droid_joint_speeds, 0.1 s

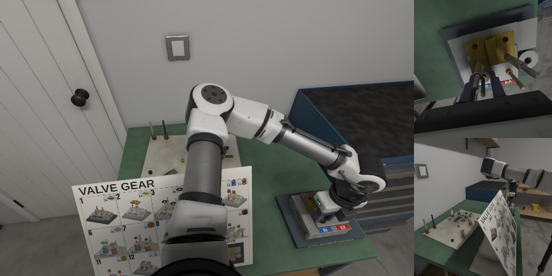R joints 4 101 103 117 -93 -74 -120, 456 -382 82, 1 -1 -100, 0 -100 1, 29. Torso joints 682. Base. Camera 251 -11 657, 71 -10 -70, -13 -99 0

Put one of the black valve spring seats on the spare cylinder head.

[0.00, 0.00, 0.00, 0.00, 0.00, 0.00, 0.00, 0.60, 0.000, 0.000, 0.000, 0.00]
